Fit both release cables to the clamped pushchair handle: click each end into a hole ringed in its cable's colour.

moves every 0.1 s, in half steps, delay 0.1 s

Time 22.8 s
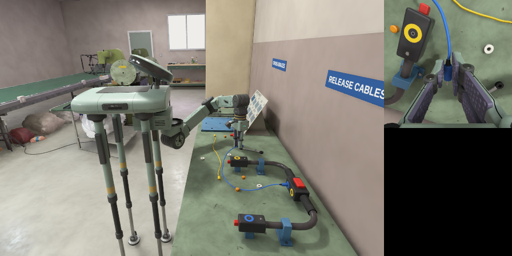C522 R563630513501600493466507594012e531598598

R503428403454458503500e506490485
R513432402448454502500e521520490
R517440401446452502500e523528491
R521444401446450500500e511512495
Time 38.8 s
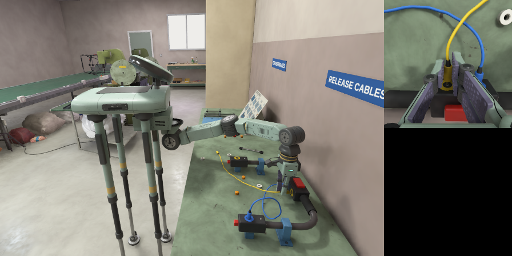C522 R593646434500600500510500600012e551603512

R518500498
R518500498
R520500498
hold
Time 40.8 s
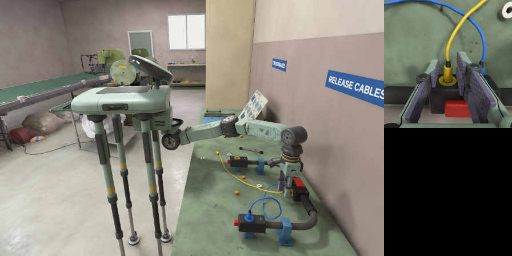C522 R596646434501600500510500600030e551603510

R500498500
R498490500500500502500
R494478501
R493460507499496494500
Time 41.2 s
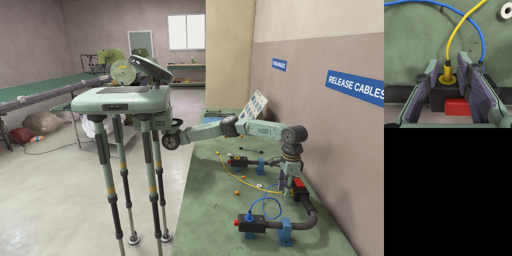C522 R595645434500600500510500600030e550603510

R494444517498488486500
R500436532497476474500
R501440546494466462500e504454586
R505450562488458451500e514478607
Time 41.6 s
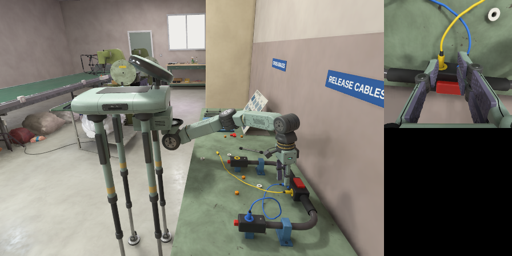C522 R595633438515599499497501600030e550595517

R508456572484454446500e517500609
R509464577477454444500e512508607
R509470579474456445500e504508604
R510478583468458447500e494500603
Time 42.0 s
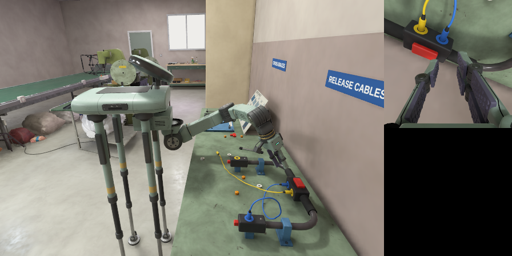C522 R596624454553585497469522593030e552593540

R508484588464458452500e492508602
R509490598459458462500e491524600
R510498606455456477500e487532598
R510508620453450493500e483538597
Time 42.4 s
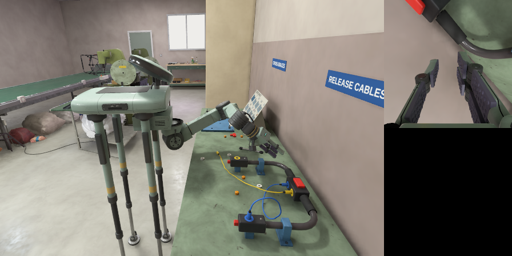C522 R598621473578563497456557570030e551596562

R508516624453446509500e484548588
R508528624456444521500e481546579
R508540622459442527500e468520572
R507552616465438526500e461504567
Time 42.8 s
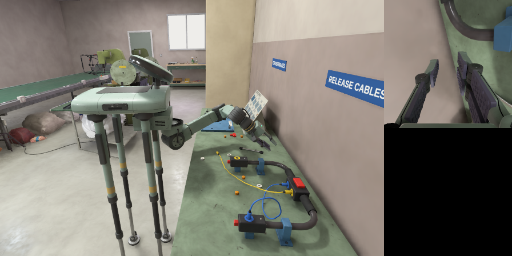C522 R600625500573568505433570525030e547605581

R506558604468440524500e462496553
R505556580476450519500e476508537
R502546556483462514500e485506524
R499530530491476507500e489496511
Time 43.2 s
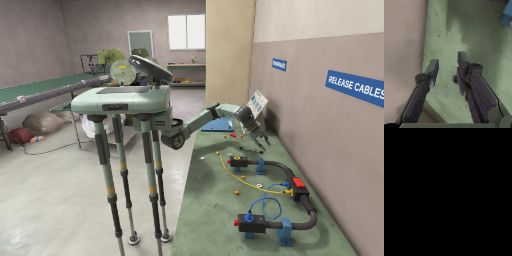C522 R601636520557581515422559482030e539606594

hold
hold
hold
hold
hold
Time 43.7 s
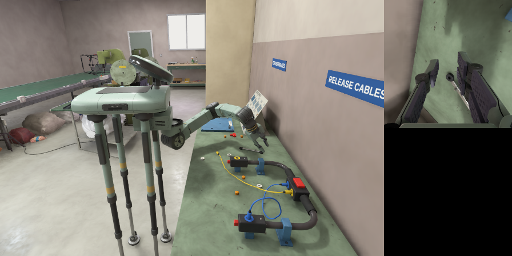C522 R601639522555582517422557474030e538606595

B499500500
B492503500
B481507500
B469511500
R498496500500500500500 B460514500
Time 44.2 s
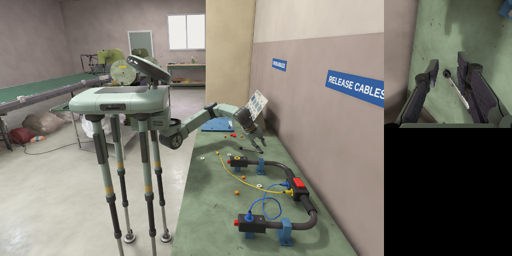C522 R596639524554582517422557474030e534606596

B451517500
B444519501
B439521501
B436522500
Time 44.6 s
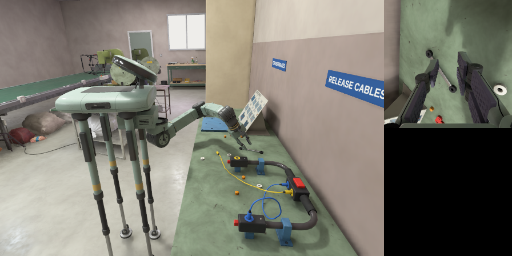C522 R575639531554582517422557474030e515606602

B435522500
B438521500
B441521500
B449518500
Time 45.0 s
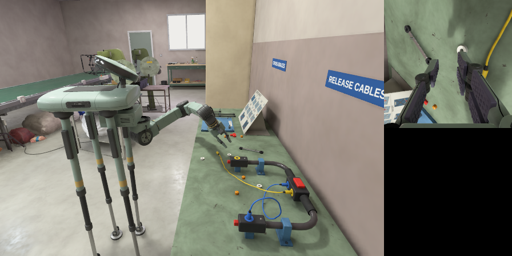C522 R547638539554582517422557474030e487606611

B455516500
R500500500 B465512500
B475509500
B486505500
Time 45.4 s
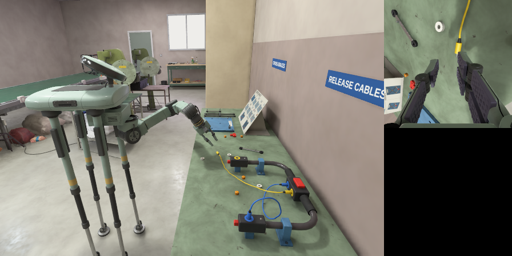C522 R529639545554582517422557474030e467606618

hold
hold
hold
hold
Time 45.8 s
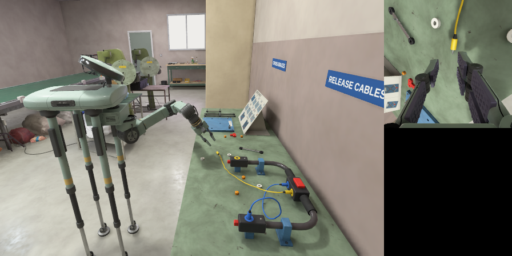C522 R527639546554582517422557474030e464606619

hold
hold
R506502499499502506500
R512506497496502515500
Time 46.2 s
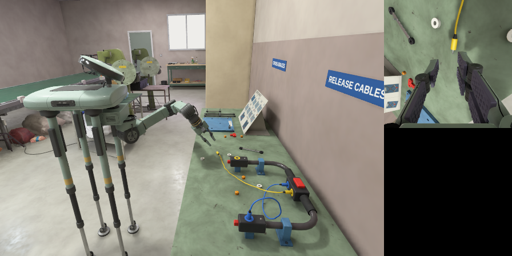C522 R527639546554582517422557475030e464606619

R519512494495504523500
R523516491493506529500
R525518491491508531500
R523520493491508531500e519502474
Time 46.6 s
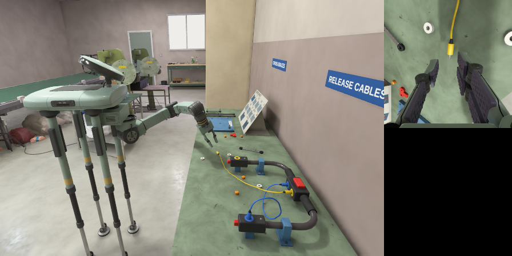C522 R532641545539591512412540475030e467608616

R524522495492506533500e517494472
R521524494492506533500e520500467
R517528494492506533500e524514467
R515532494493506531500e520510467
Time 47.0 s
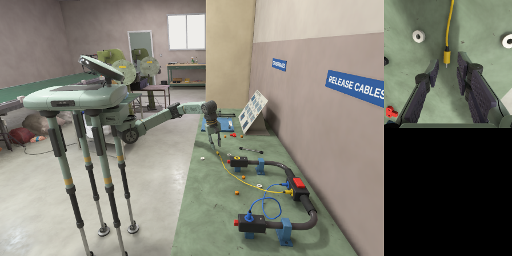C522 R536646543516599504404516478030e471608610

R514538496495506523500e515502474
R514542496496504515500e512510483
R510540499e507516495
R506534499
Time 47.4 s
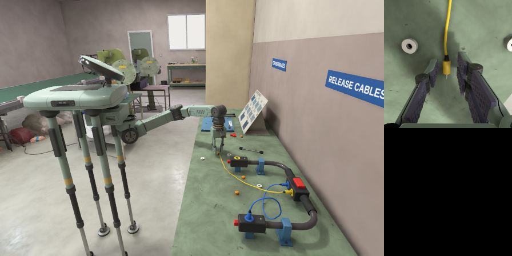C522 R539654542500600500402500481030e475611604

R502520500500500500500
hold
hold
R500500500500500500470
hold
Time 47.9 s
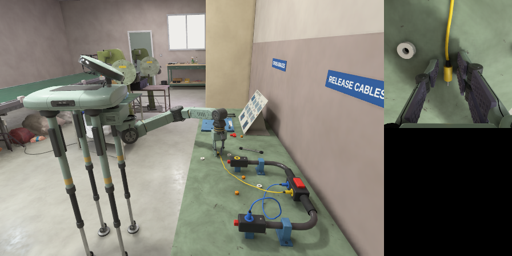C522 R540658542500600500402500481030e476613604

hold
hold
hold
hold
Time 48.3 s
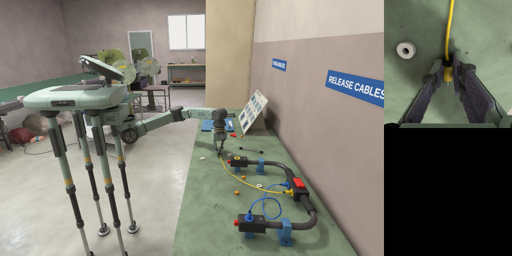C522 R540658542500600500402500481013e476613604

hold
hold
hold
hold
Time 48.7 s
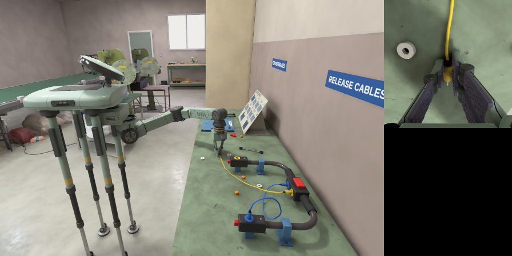C522 R540658542500600500402500481012e476613604

R496486498500498498500
R494470497498496496500
R489446495495490489500
R487428493490482481500
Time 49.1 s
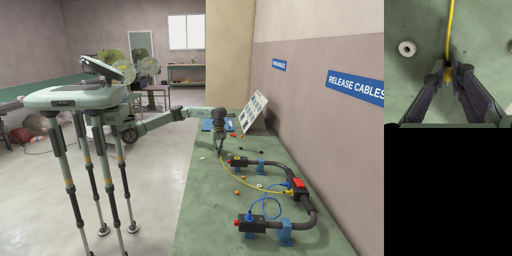C522 R539655542501600499402501480012e475611605

R485408490484474470500
R484402486482468464500
R484398482479462458500
R487402477477458454500e458464535
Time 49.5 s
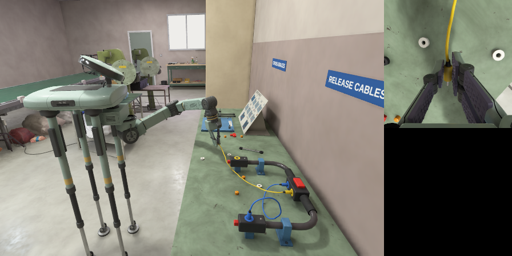C522 R536637540523597492409518462012e468603612

R491408473477458454500e476488523
R494410466477458454500e491490505
R498412462476458452500e507494487
R501410454476456450500e515486470
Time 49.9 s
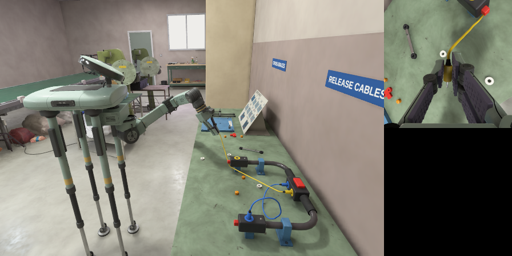C522 R534618533556582489435535433012e462598617

R508424447476456452500e530488448
R515436440478454450500e536478427
R525456435478452446500e536472411
R530472430477452444500
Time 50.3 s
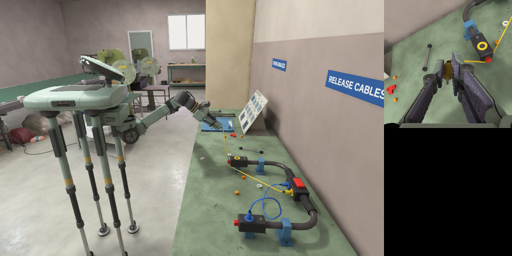C522 R536605521581559497470537412012e468597607

R537498435478452446500
R542522441478454448500
R544538447480456448500e536518373
R545556453480460452500e532534376
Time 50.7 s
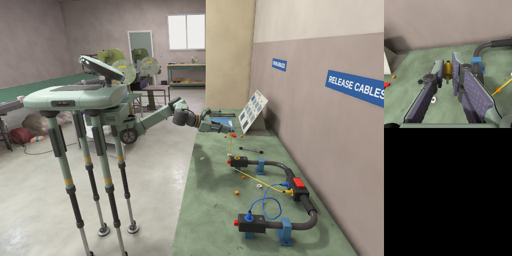C522 R544605506594528520514523404012e477594584

R544566459483464458500e523536381
R537568468486472467500e510528396
R528558479492482479500e501514423
R519542488495490489500e497504452
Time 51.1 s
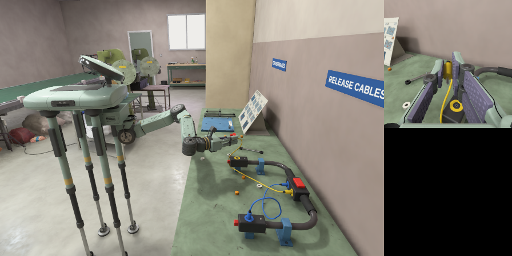C522 R553617498591503542542503409012e481600560

R511522495e497500474
R504508498498498500500
hold
hold
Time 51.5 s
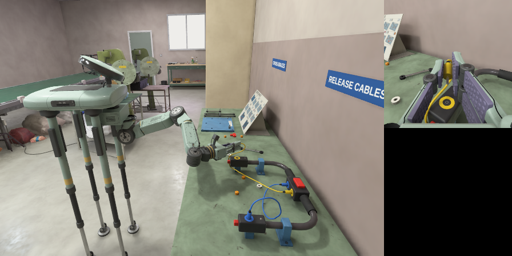C522 R555623496589500546546498411012e481601553

hold
hold
R493500513497500506500
R487502528494500515500
R475506547487500528500
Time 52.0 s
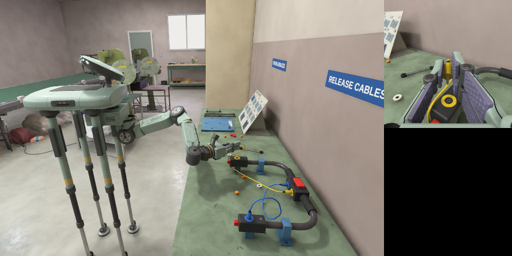C522 R554623497589503546546498411012e481601554

R467510562480500540500
R464514569479508545500
R464518569481518544500
R470520556486532540500
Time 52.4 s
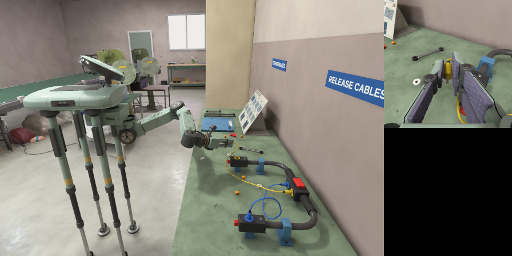C522 R547626510586533540542499409012e480597571

R477518543490544535500
R478518537493552531500
R482518532497554527500
R483520530499556524500
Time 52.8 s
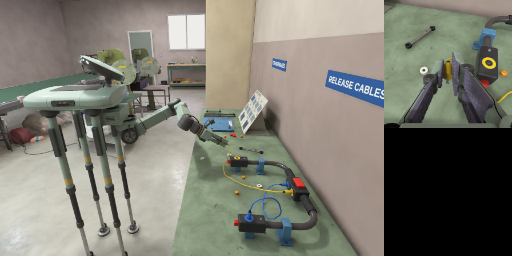C522 R542630519582556510511500401012e474599599

R483522530501560524500
R482522532502560518500
R484522532504560514500
R483524530503562508500
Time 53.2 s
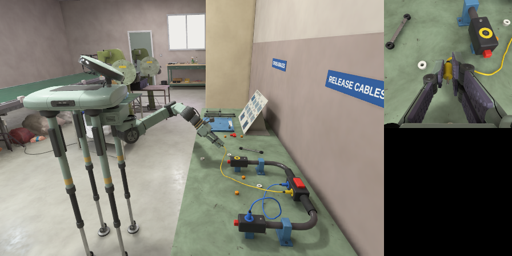C522 R538634526570568477469500405012e464608620

R483526530500562502500
R483528530498562500500
R483530530500564500500
R483530528500562500500
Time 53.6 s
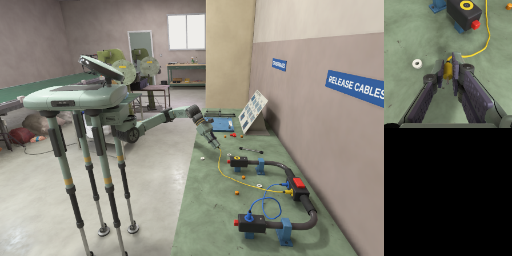C522 R534639532552569449431499428012e455624633

R483534528502562500500e494576505
R485538526502560500500
R486538522502552500500
R486538522502540500500
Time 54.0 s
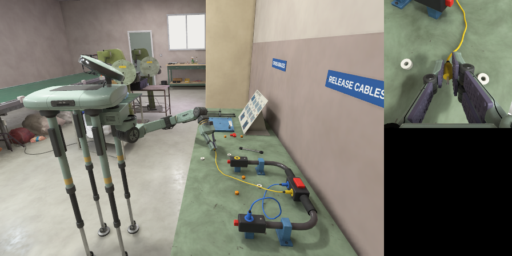C522 R531647538526569432407500464012e453639635

R488538521500526500500
R492532515500512500500
R495522511502504500500
R498510504
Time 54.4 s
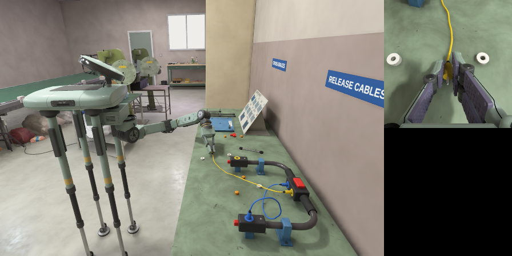C522 R529654542515569429402500480012e453646634

hold
hold
R500500500
R500500500500500500517
hold
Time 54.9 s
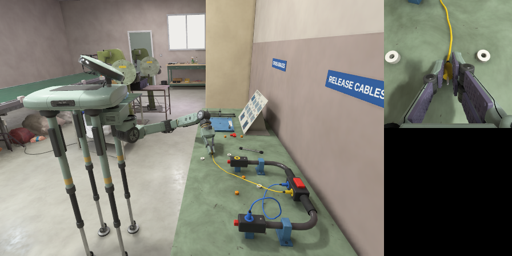C522 R529654542515569429402500480012e452647635

hold
hold
hold
hold
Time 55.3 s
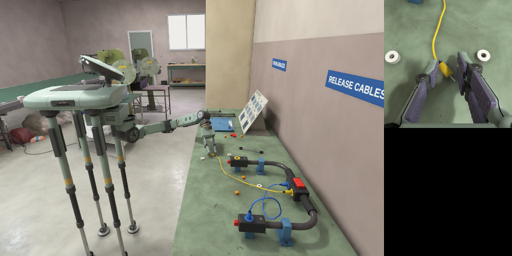C522 R529654542515569429402500480030e452647635

hold
R500492500502500502500
R498482502506500503500
R498472502521500504500
R500470502535500506500
